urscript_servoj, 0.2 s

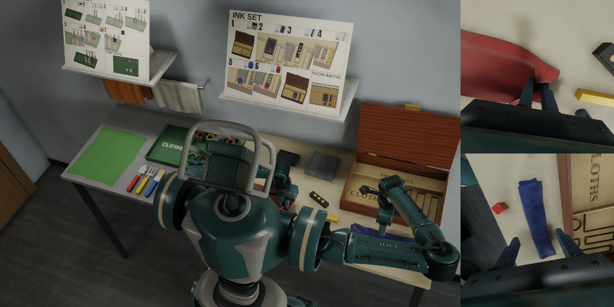R joints 110 86 -124 122 84 -78 -54, 336 -381 112, 0 0 -100, 100 0 0, 73. L joints 55 15 -81 99 56 -95 79, 366 -4 15, 1 1 -100, -3 -100 -1, 16. Torso joints 429. Base. Camera -568 -419 1512, 56 36 -75, 39 -91 -15
servoj([1.9171, 1.5036, -2.1579, 2.1277, 1.4636, -1.3567, -0.9389]) # right
rq_move(86) # right
servoj([0.9520, 0.2535, -1.4090, 1.7361, 0.9728, -1.6590, 1.3748]) # left
rq_move(218) # left
set_torso([0.429])
set_base([0.000, 0.000, 0.0000])

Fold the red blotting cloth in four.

servoj([0.9516, 0.2416, -1.4092, 1.7282, 0.9708, -1.6587, 1.3776]) # left
rq_move(211) # left
set_base([0.000, 0.000, 0.0001])
